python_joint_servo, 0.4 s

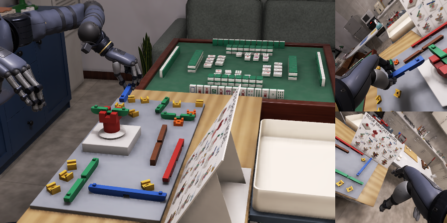R joints 92 77 -50 123 87 -99 43, 424 -334 329, 0 0 -100, 100 0 0, 96, tips 15 -12 123, 21 106 124, 4 106 125, -13 107 122, -28 104 102. L joints 90 66 -89 137 46 -82 81, 475 230 156, 15 2 -99, -98 -11 -15, 11, tips 15 -32 124, 24 -58 126, 6 -58 125, -10 -42 57, -22 -41 52. Torso joints 609. Camera 1033 -1199 743, -26 87 -41, 96 28 -2
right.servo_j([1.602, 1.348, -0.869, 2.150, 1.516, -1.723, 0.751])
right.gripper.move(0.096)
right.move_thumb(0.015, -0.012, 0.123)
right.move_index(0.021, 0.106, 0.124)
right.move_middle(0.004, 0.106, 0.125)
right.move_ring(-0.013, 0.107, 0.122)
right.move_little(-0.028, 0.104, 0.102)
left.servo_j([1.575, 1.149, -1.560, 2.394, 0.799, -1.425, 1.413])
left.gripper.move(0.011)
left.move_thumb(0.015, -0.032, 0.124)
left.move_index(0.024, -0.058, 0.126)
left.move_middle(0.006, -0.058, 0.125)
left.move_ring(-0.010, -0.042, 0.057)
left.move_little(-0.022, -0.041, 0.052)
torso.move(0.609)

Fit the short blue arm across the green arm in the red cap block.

right.servo_j([1.607, 1.342, -0.867, 2.146, 1.518, -1.731, 0.752])
left.servo_j([1.639, 0.847, -1.534, 2.372, 0.898, -1.609, 1.564])
left.gripper.move(0.000)
left.move_thumb(0.017, -0.050, 0.118)
left.move_index(0.023, -0.049, 0.122)
left.move_middle(0.005, -0.051, 0.122)
left.move_ring(-0.010, -0.044, 0.056)
left.move_little(-0.022, -0.042, 0.051)
torso.move(0.607)
